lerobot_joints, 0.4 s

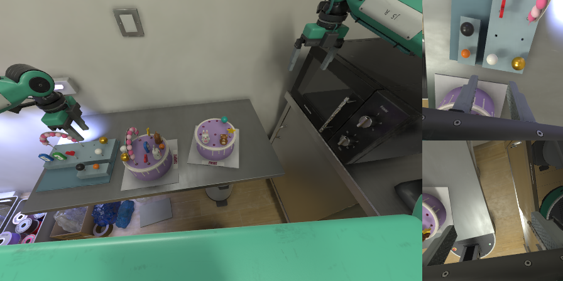R joints 103 51 -88 81 -83 103 -149, 653 -378 349, 0 1 -100, 0 -100 -1, 110. L joints 96 71 -99 104 91 -86 -53, 541 441 187, -1 0 -100, 100 7 -1, 42. Torso joints 669. Base. Camera 130 -4 632, 61 -4 -79, -7 -100 0
{"right_j1.pos": 103.4, "right_j2.pos": 51.0, "right_j3.pos": -88.1, "right_j4.pos": 81.0, "right_j5.pos": -83.1, "right_j6.pos": 103.2, "right_j7.pos": -149.0, "right_grip.pos": 100, "left_j1.pos": 96.1, "left_j2.pos": 71.2, "left_j3.pos": -99.2, "left_j4.pos": 104.1, "left_j5.pos": 91.1, "left_j6.pos": -86.4, "left_j7.pos": -53.2, "left_grip.pos": 39, "t1.pos": 668.5, "forward.pos": 0.0, "left.pos": 0.0, "turn_left.pos": 0.0}

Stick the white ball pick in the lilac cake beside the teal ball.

{"right_j1.pos": 103.4, "right_j2.pos": 51.0, "right_j3.pos": -88.1, "right_j4.pos": 81.1, "right_j5.pos": -83.1, "right_j6.pos": 103.1, "right_j7.pos": -149.0, "right_grip.pos": 100, "left_j1.pos": 89.9, "left_j2.pos": 70.3, "left_j3.pos": -102.9, "left_j4.pos": 102.7, "left_j5.pos": 86.8, "left_j6.pos": -77.6, "left_j7.pos": -53.0, "left_grip.pos": 39, "t1.pos": 669.4, "forward.pos": 0.0, "left.pos": -0.1, "turn_left.pos": 0.0}
